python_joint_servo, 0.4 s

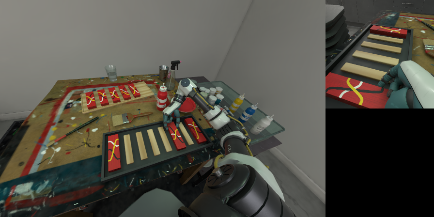R joints 25 60 97 115 -111 -34, 348 -359 30, -54 20 -82, 33 94 1, 28, tips 15 17 124, 15 77 126, 6 43 74, -10 40 66, -22 39 60. Torso joints 211. Base. Head -39 37. Camera 127 -57 510, 52 -50 -69, -62 -78 10
arm.servo_j([0.428, 1.046, 1.690, 1.999, -1.932, -0.587])
arm.gripper.move(0.028)
arm.move_thumb(0.015, 0.017, 0.124)
arm.move_index(0.015, 0.077, 0.126)
arm.move_middle(0.006, 0.043, 0.074)
arm.move_ring(-0.010, 0.040, 0.066)
arm.move_little(-0.022, 0.039, 0.060)
torso.move(0.211)
base.move(0.000, 0.000, 0.000)
head.move(-0.680, 0.645)

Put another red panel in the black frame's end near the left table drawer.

arm.servo_j([0.506, 1.152, 1.728, 2.128, -1.918, -0.463])
arm.gripper.move(0.035)
arm.move_thumb(0.015, 0.012, 0.124)
arm.move_index(0.015, 0.082, 0.126)
arm.move_middle(0.006, 0.044, 0.074)
arm.move_little(-0.021, 0.039, 0.060)
